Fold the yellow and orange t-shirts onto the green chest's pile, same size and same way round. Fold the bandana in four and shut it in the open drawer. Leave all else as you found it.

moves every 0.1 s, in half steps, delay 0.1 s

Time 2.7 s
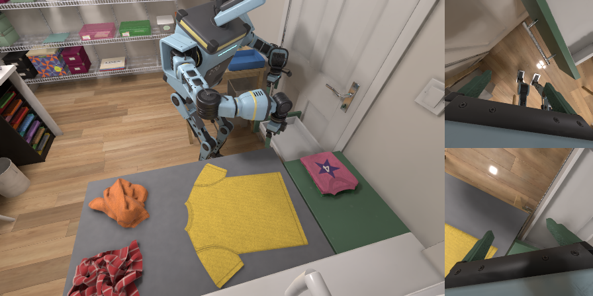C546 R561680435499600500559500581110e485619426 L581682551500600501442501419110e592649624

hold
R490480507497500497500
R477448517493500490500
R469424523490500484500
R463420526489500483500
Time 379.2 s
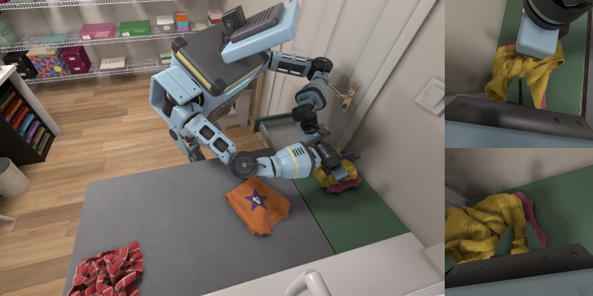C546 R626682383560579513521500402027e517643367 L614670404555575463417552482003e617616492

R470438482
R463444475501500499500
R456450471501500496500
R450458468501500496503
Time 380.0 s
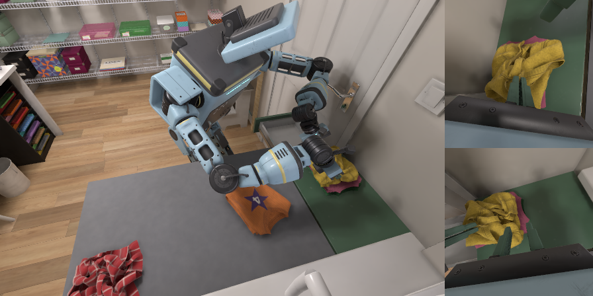C546 R606662370563576513521500402030e498641349 L614670404555575463417552482003e617616492

R435484475501500499500
R433486476500500497504
R432492481
R435496483
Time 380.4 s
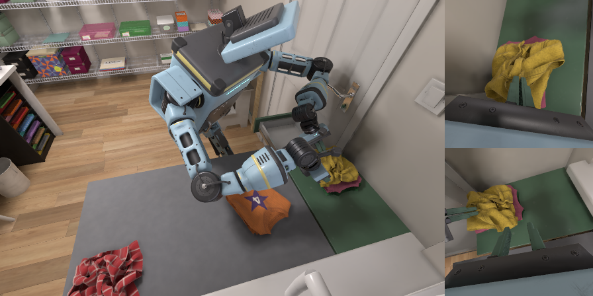C546 R592659365565575513521500402034e485642342 L614670404555575463417552482003e617616492

R459498490
hold
hold
hold
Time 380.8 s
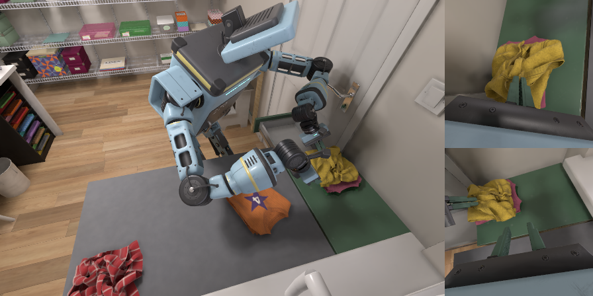C546 R586658364564575514521500402034e480642340 L614670404555575463417552482003e617616492

hold
hold
hold
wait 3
L506482497500500503500
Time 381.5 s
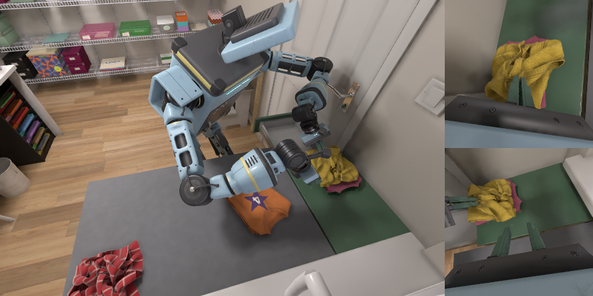C546 R586658364564575514521500402034e480642340 L614670404555575463417552482003e617616492

L514466494501500504500
L520458491501498507500
L521462490503498508500
L524466487503498508500
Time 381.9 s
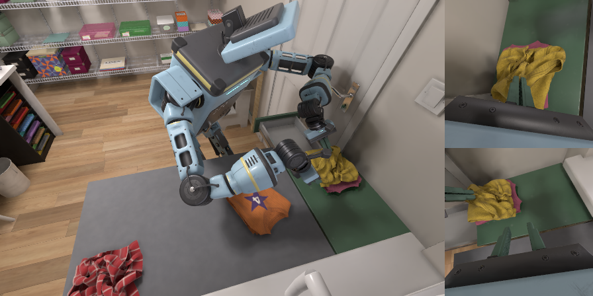C546 R586658364564575514521500402034e480642340 L617663403552578464415548482003e618613493

L527472484503498508500
L531484480501498510500
L535494476501498510500
L535500473501498510500e496494482
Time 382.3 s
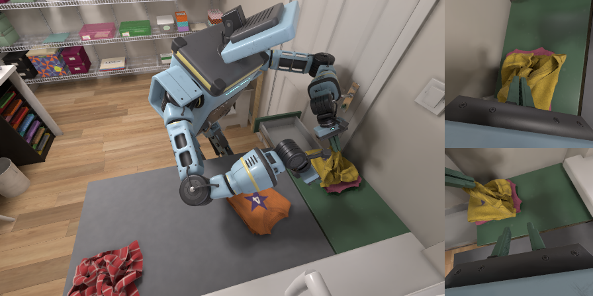C546 R586658364564575514521500402034e480642340 L624659398546582466411542481003e617610491

L534504474503498508500
L535506473503498508500
L535506473503500508500
L535508473503500508500
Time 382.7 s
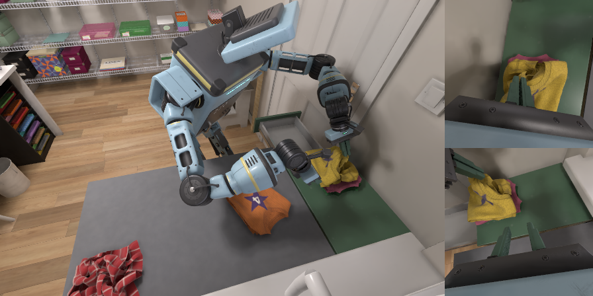C546 R586658364564575514521500402034e480642340 L630660393541586469409536481003e616610488

L534510474503498508500
L532514476501498507500
L532518476500498506500
L531524477501498504500
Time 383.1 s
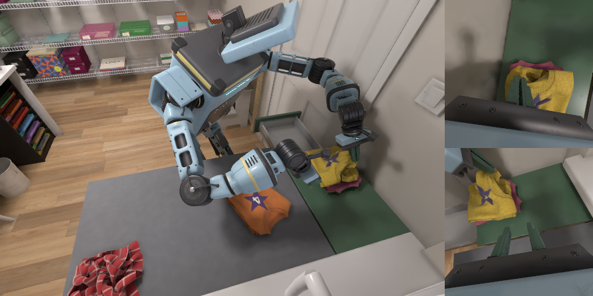C546 R586658364564575514521500402034e480642340 L638662388536589471407531480003e614611482

L528528480501500504500
L524532481501500504500
L524534481501498504500
L521536482501498504500
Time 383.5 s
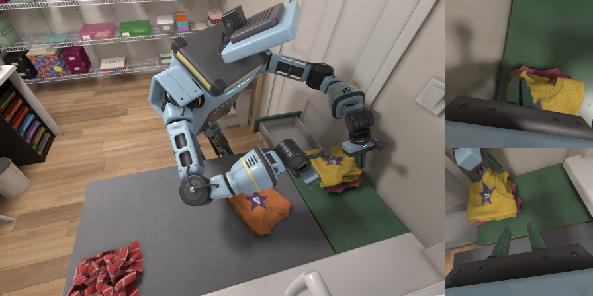C546 R586658364564575514521500402034e480642340 L644669384533590472406528480003e611615476

L518538484501500504500
L517538486500500503500e483512472
L514538489500500503500
L508524494
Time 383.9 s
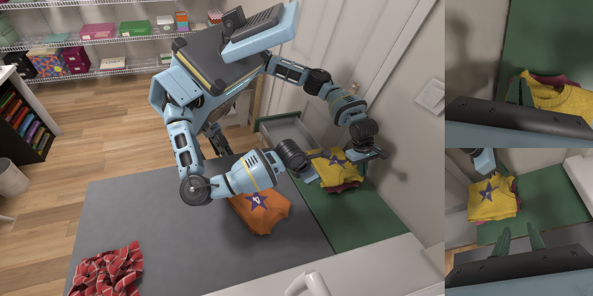C546 R586658364564575514521500402034e480642340 L648678381530592473405525480003e607619467

L501510499
hold
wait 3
L500502500
L499504499
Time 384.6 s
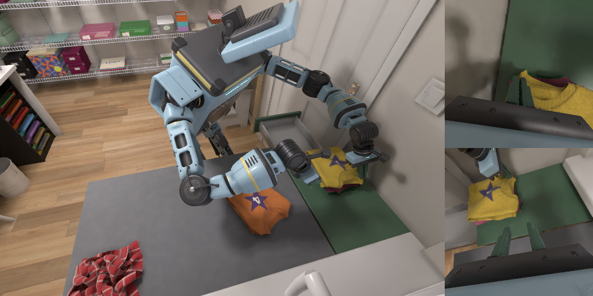C546 R586658364564575514521500402034e480642340 L648679380530592473405525480003e606620467

L499508499
L499508499501498501500
L499508499
L499506499500500500525
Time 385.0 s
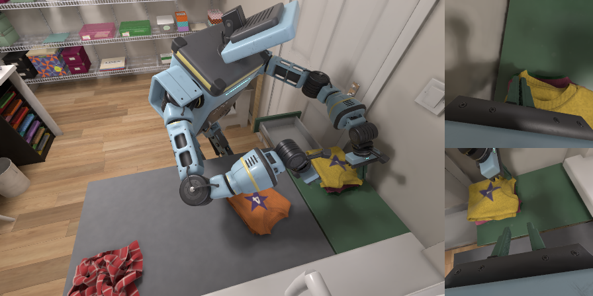C546 R586658364564575514521500402034e480642340 L648681380530592474405525480003e605621466

hold
L499494501499500501518
L492464506497500500500
L485436513496502496503
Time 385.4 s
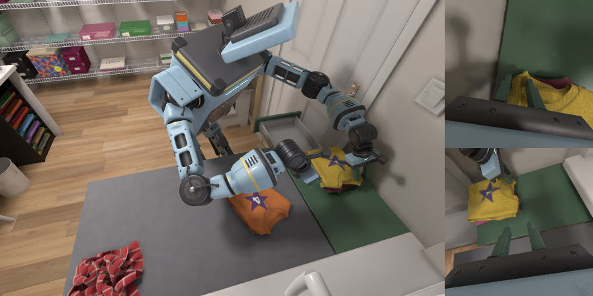C546 R586659364564575514521500402034e480642340 L648680380529592473405524479030e607620468

L475428520493506493500
L463434528494510492500
L454446536497514492500e530468561
L446456540497516492503e526470559
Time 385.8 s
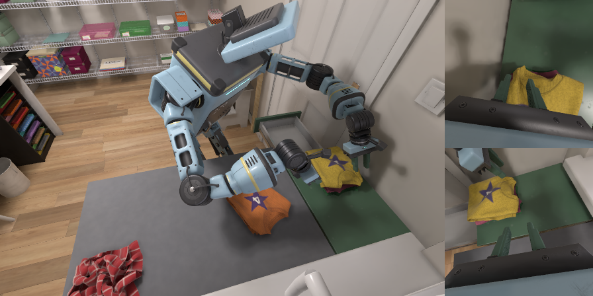C546 R586658364564575514521500402034e480642340 L642667384533589468406528482033e612615477

L441466543499518493500
L438472546500518492500
L438478546500516492500
L437482547500516492503
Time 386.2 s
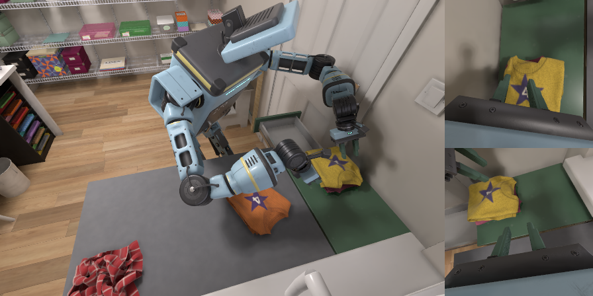C546 R586658364564575514521500402034e480642340 L630659393534586463406534494036e617610490

L435488546500518492500e509488542
L434494544501518490500e507488538
L431496541501516490500e504492527
L429498540501516490500e503496520
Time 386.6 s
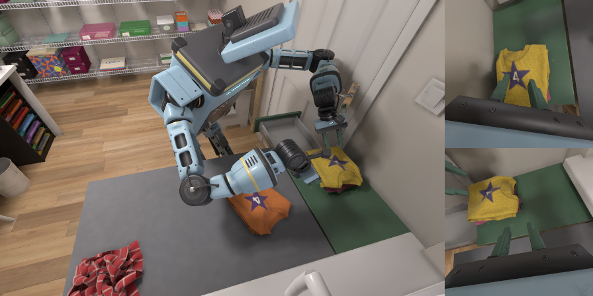C546 R586659364564575514521500402034e480642340 L616655403536583458409541505039e619608499

L428498539503518492500e501496513
L425498536501518493503e500496506
L425496533500516492500e500494500
L431498530501514493500
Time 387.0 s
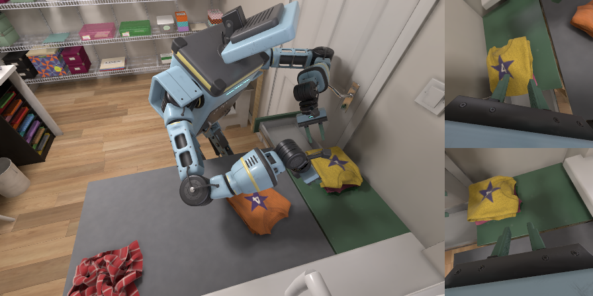C546 R586658364564575514521500402034e480642340 L600655411536581454414547517041e619607502

L456500519501510496500
hold
L500502500
hold
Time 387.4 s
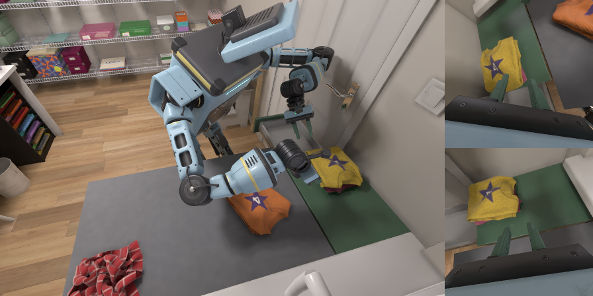C546 R586658364564575514521500402034e480642340 L591654415535580451417551523042e619606501

hold
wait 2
B500500499
B497497489
B493492472
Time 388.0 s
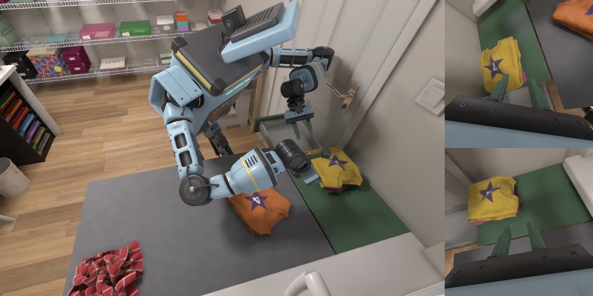C546 R585659363564575513520500402034e478642340 L590655414535580451417550524042e619606500

B490488456
B488486451
B489488457
B494493473
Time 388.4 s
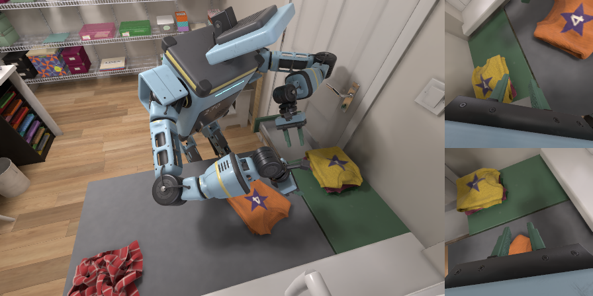C546 R565658350566575505508500400034e459642341 L575654400529580447421551534042e616606485

hold
hold
hold
hold
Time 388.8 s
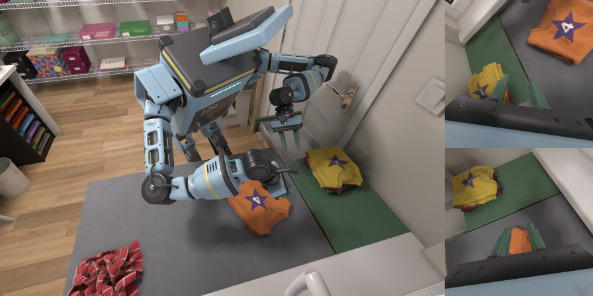C546 R560659348566575503505500400034e451642342 L573655397527580447421550536042e614606478

hold
hold
hold
R480502506497494497500 L483508500507504490500
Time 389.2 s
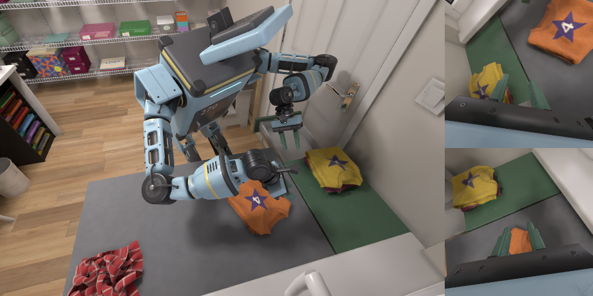C546 R560658348566575503505500400034e451642341 L572654397527580447422551536042e614606479

R460502512493486496503 L466514500517506480500
R449506512493482496500 L456518499521508476500
R449508514493482496500 L458518500521508476500
R451512519493484496500 L459522502520508477500
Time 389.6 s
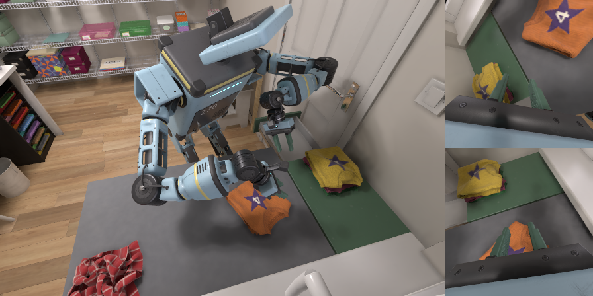C546 R552659350567574507515496401037e443642341 L565658397536582455431556546042e610605467

R451512521493484496500 L458522500520508477500
R449514523493484496500 L456522499520508477500e444490422
R448516521493482496503 L456522499521506476500e435478421
R448518524493482496500 L455524500521506476500e429472424
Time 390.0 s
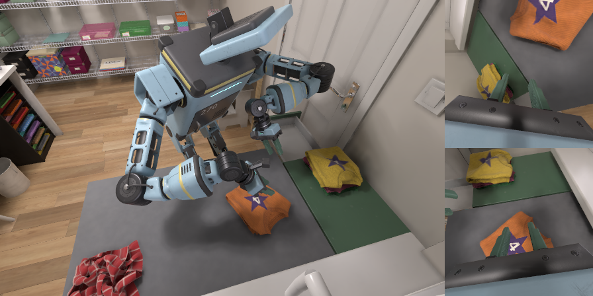C546 R541662355569572511526489404037e430643342 L556662397547581464444559558042e600603451

R448518527493484496504 L455524500518508479503e426466432
R442522533491484494500 L449526500511504486500e426468441
R441520534493482493500 L445526499504498493500e428484448
R439524538493482493500 L441528500500494497500e428486454
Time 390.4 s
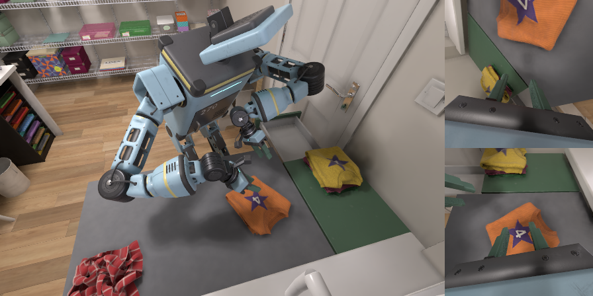C546 R529666361570570515537482409041e416641344 L545667397557577471454559566045e584597436

R441528540493484493503 L443528500499494499500e428496459
R442528538493484493500 L445526499499496499500
R446532537494486494500 L450530499500498497500e459544473
R468520521496492496500 L470518499499498499500e480552486
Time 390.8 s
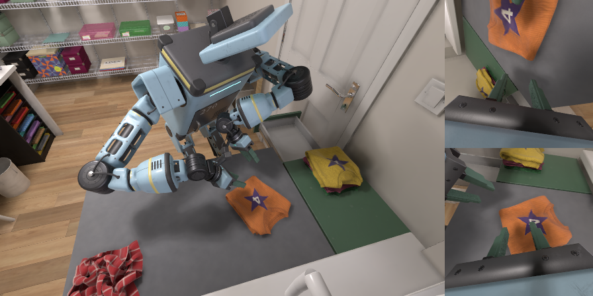C546 R516672369572567520547476415044e401636349 L533674396559576473452560564045e569597427

R489508509499496499500 L490506499e504546499
Le517536506
R492512506500496500500 L494512497500500500500
R469530514496488496500 L477528492500498497500
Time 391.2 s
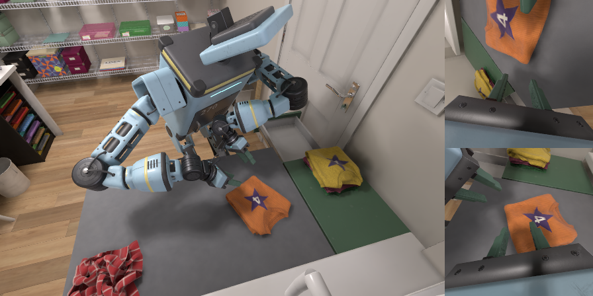C546 R513674371572566522549474417044e397634350 L531675396560576473452561563045e568607425

R458552517491482492500 L473544485499496496500e469552489
R462562510490482490500 L484552479499494496500e477576497
R476552502493486493500 L497544483500496494500e489566503
R490526499 L500522492
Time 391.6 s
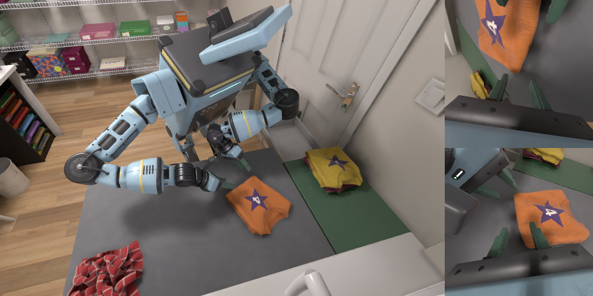C546 R505685374573563526557466425044e391631353 L527685393563574475452562562045e563618424

L500506497
hold
hold
R500510497 L501506496
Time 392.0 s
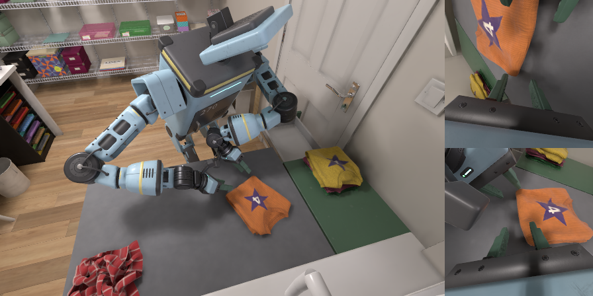C546 R504686374573563527557465426044e390631354 L527687392564573475453563562045e562622424

R500520494 L504514493
R504522493 L504516490
R507520490 L507516487
R507518487501500501500 L510514484499500501500
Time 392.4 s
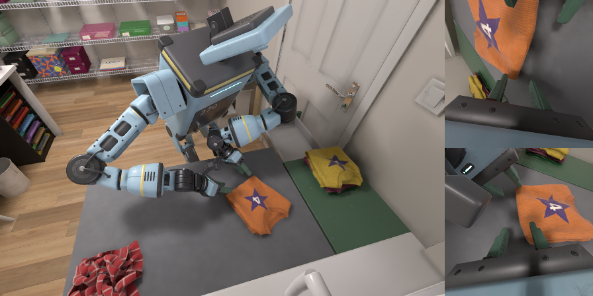C546 R505690373573563527558466426044e391633354 L528689390564573475453563562045e562623424

R508514483 L511512483
R513508482 L511508483
R513504482 L511506483
R507502490 L507502490
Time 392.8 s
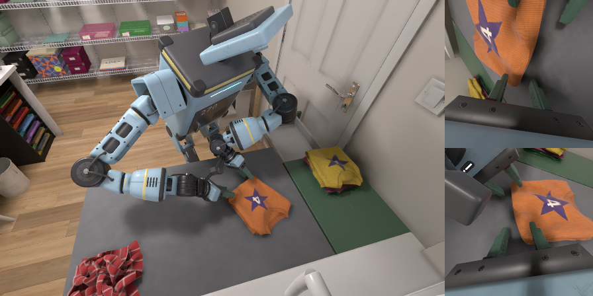C546 R507693369572563528558466426044e393635353 L530691387564573475452563562045e563623424

hold
hold
L503502497
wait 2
R504502496499500499494 L507504493499500499494
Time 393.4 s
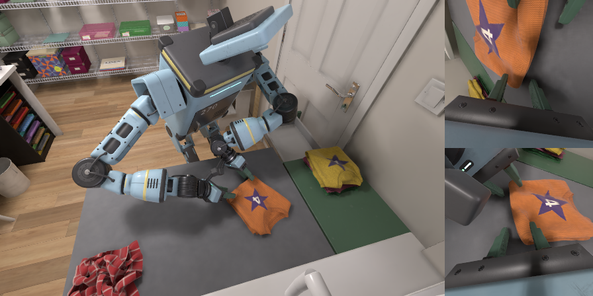C546 R508693368572563528558466426044e394636353 L530691386563573475452562562045e563623424

R507504493499500499488 L510506490497500497487
R507504490 L511508489
R507504490500500500493 L506504491500500500494
R506504491 L506504491
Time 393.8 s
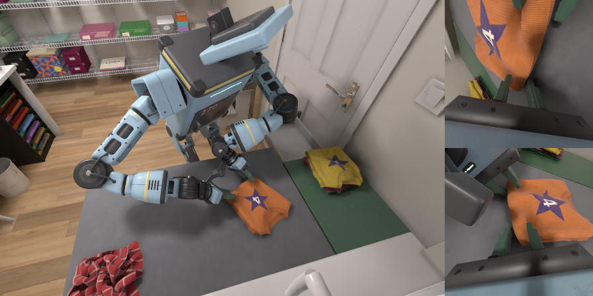C546 R509694367573563527558466426025e395637353 L532692384564573475453563561026e563623425

R504502493500500500491 L506506491500500500490
R506502494 L504506493499500499490
R507502493500500500495 L506504494500500500496
R506502491 L506502494500500500500
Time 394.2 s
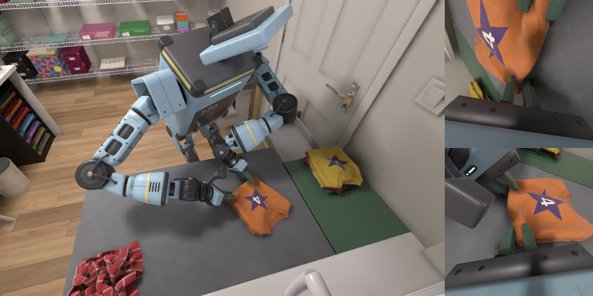C546 R510694365573563528558465426012e396639353 L533694383564572475453563561013e563624425

R506502491500500500495 L507500493500500500494
R504500493 L504500493
R503502494 L504502493
hold
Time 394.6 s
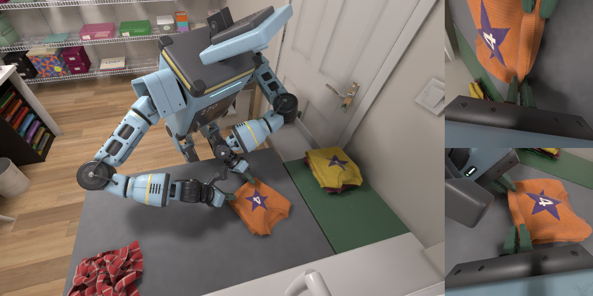C546 R511694364573562528558465426006e396639352 L534694382564572475453563561007e563624425

R501502499
hold
hold
R501500499
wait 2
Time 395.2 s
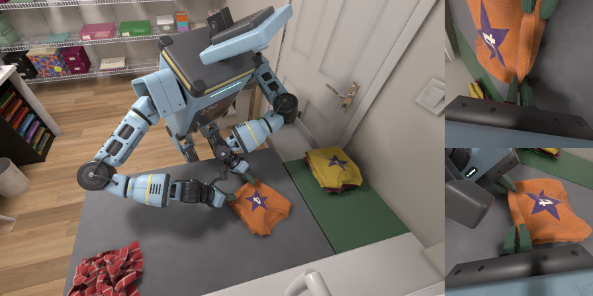C546 R511694364573562528558466426006e397639352 L534694381564572475453563561007e563624425

hold
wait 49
Le506518506
Le509532511
R501496499 L501494499e509530511
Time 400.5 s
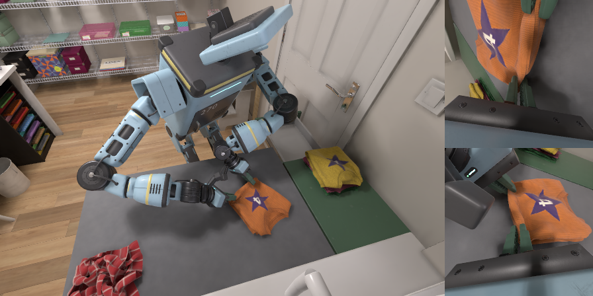C546 R511694364573562528558466426006e397639352 L534694381564572475453563561007e564627426

R503478497501500501500 L504476496501500501500
R504460493503500503500 L504462493
R507452490 L508452489501500501500
R508454489501500501500 L510454487
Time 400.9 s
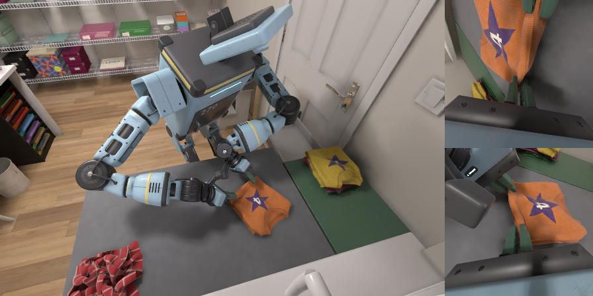C546 R512688363572563528558467425006e397637351 L535688380563573475452562562007e567625427

R511456486501500501500 L511456486503500500500e506458494
R514456483 L513458484e504446493
R514456483503500500500 L514456480501500501500e504454496
R514458480504500501500 L514458480e510468501
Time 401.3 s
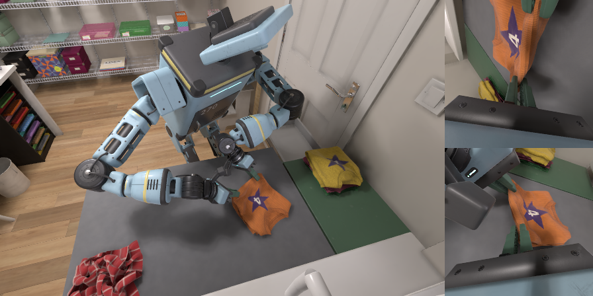C546 R514679360572563529558468425006e398635350 L537679378563574476452561563007e568618426

R517460477 L515460479501500501500e507474501
R517462477501500501500 L517462477
R517462477501500501500 L518462476501500501500
R520462474 L520462474
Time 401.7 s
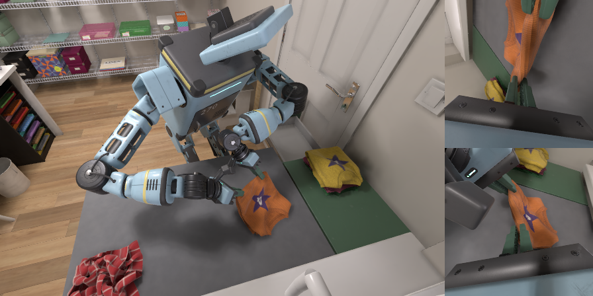C546 R518671356571563530559470425006e402634347 L541671373562575477451560563007e569612426

R520462474501500501500e523494486 L521464473501500501500
R521464473e527492484 L521464473501500501500
R521466473501500501500 L521466473
R522468472 L521466470501500501500
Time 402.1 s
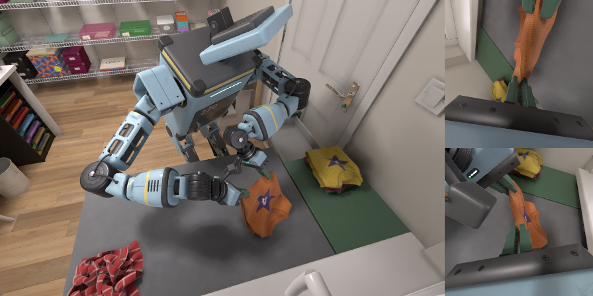C546 R522663350571564531559472424006e407633345 L545663367561576478450558564007e571607426

R522470469501502501500 L521470470
R522472469 L524472470503500500500
R524472467501500501500 L524472467
R524474467501500501500 L524474467501500501500
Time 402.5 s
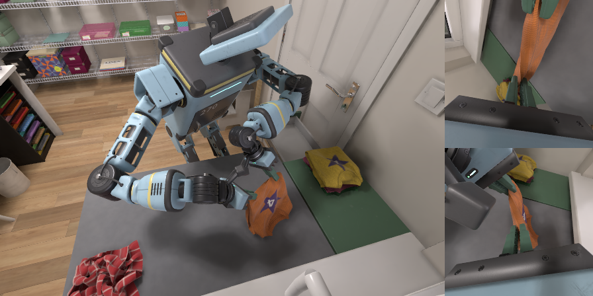C546 R527655343570564531559473424006e416633341 L551655360561577480449557565007e570603426

R527476467501500501500 L525476466
R527478465501500501500 L527478465501500501500
R527484465503500503500 L527482465e486486494
R527486465 L528484463501502501500
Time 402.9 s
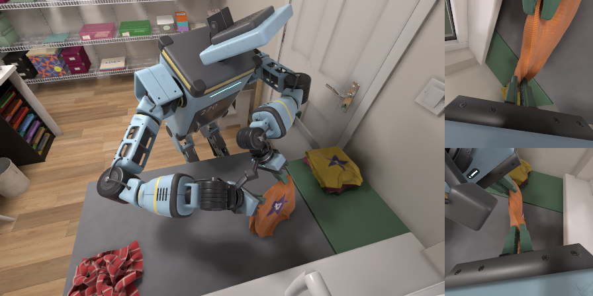C546 R532651336569565532559475424006e422633339 L556651354560578481449555566007e568602426

R528482469503502500500 L528482466501502501500
R528476474503504500500 L528478474501502501500
R524470484501504501500 L525468483501504501500
R520460494 L523460491
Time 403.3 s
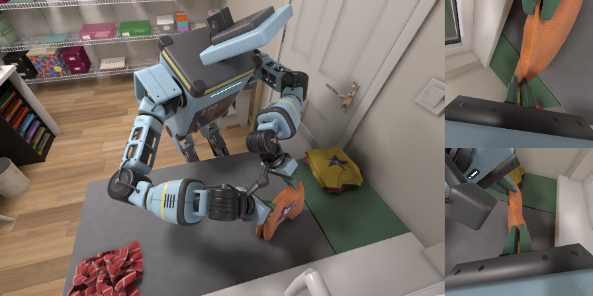C546 R538647330569564533559477422006e431632338 L562647347559579482449554567007e566600425

R517456503500502500500 L521456501500502500500
R516460507500504500500 L516460504500502500500
R509478506 L508476503
L501494501
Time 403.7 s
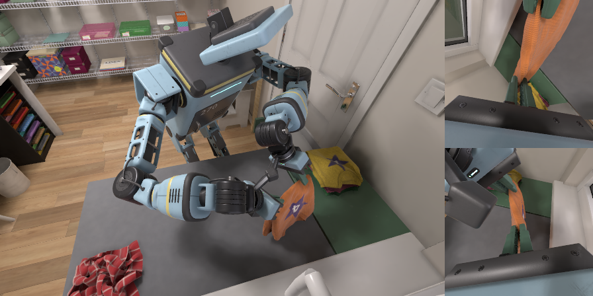C546 R542638329569565532557477421006e436629336 L566638346558579481450553568007e568595426

hold
hold
R500498500
hold
